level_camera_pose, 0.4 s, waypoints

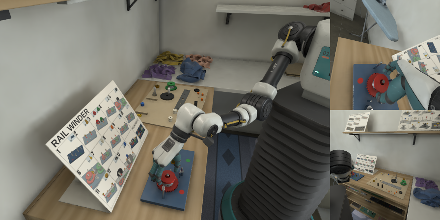R 10 578 486, 0 100 1, -80 0 -61, 62, tips 15 8 124, 24 85 126, 6 85 125, -10 41 64, -21 38 58. Base. Camera 642, 0 54 84, 100 0 0
R503644372500600501420500439062t500500500i500500500m500500500r500500500l500500500 B500500500

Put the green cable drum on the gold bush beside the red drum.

R502634372500600500420500439066t500498500i500502500m500502500r500499501l500501502
